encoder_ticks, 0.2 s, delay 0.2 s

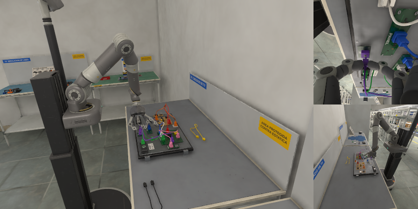R joints 13 45 40 132 -89 62 73, 406 40 80, 0 -42 -91, 100 -4 2, 9, tips 0 -17 157, 30 126 156, 0 15 161, -30 126 155. Torso joints 882. Base. Camera 302 -1188 739, 18 92 -36, 98 -21 -6
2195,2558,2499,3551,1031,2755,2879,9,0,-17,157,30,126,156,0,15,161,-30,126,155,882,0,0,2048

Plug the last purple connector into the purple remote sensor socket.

2191,2568,2490,3555,1012,2742,2881,0,0,-7,152,30,126,156,0,-6,149,-30,126,155,882,0,0,2048
